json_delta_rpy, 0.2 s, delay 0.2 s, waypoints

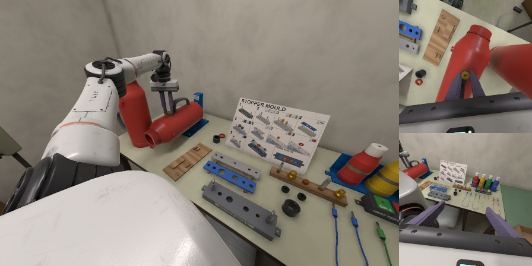R 164 -332 458, 71 46 -53, 52 -85 -4, 128. L 377 715 220, 0 0 -100, -77 63 0, 25. Base. Head 54 35. Camera 121 71 546, 48 66 -57, 81 -59 0

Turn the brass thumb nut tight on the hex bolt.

{"right": {"position": {"x": 0.4, "y": -0.4, "z": -0.2}}, "left": {"position": {"x": 1.0, "y": 0.3, "z": 0.7}, "rotation": {"roll": 0.0, "pitch": 0.0, "yaw": 9.5}, "grip": 0.27}, "base": {"forward": -0.1, "left": -0.1, "turn_left": 0.0}, "head": {"pan": -1.1, "tilt": 0.0}}
